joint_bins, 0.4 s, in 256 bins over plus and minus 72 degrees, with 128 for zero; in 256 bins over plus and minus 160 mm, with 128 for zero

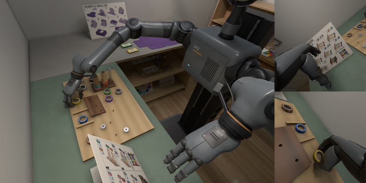R joints 81 51 -93 65 104 -34 -4, 755 -231 32, 0 0 -100, 87 49 0, 43, tips 17 16 123, 26 76 125, 6 76 125, -13 40 66. L joints 19 73 10 131 70 -96 41, 498 322 269, 0 0 -100, -100 0 0, 96, tips 17 13 122, 29 -106 123, 6 -107 125, -18 -107 121. Torso joints 573. Base. Camera 707 388 660, -34 -62 -71, -90 44 5

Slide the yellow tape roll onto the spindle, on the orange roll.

129 130 128 130 128 126 129 67 129 127 128 128 128 128 128 126 128 128 128 128 128 128 128 128 128 128 128 255 128 128 128 128 128 128 128 128 128 128 128 128 128 128 128 128
